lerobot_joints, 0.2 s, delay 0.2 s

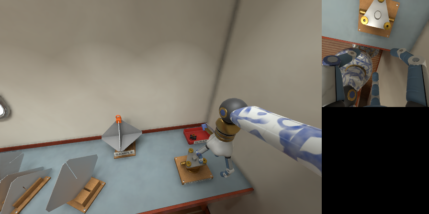R joints -71 -24 -54 117 -20 78 113, 353 3 218, 1 -1 -100, 3 -100 1, 79, tips 0 -48 146, 41 24 147, -41 24 147. Torso joints 423. Base. Camera 28 165 669, 83 13 -54, 16 -99 0
{"j1.pos": -71.5, "j2.pos": -23.5, "j3.pos": -53.5, "j4.pos": 116.6, "j5.pos": -19.6, "j6.pos": 78.4, "j7.pos": 112.7, "grip.pos": 56, "thumb_x.pos": 0.0, "thumb_y.pos": -47.6, "thumb_z.pos": 146.4, "index_x.pos": 41.4, "index_y.pos": 23.6, "index_z.pos": 146.8, "middle_x.pos": -41.4, "middle_y.pos": 24.0, "middle_z.pos": 146.6, "t1.pos": 422.9, "forward.pos": 0.0, "left.pos": 0.0, "turn_left.pos": 0.0}

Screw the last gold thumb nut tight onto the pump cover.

{"done": true}
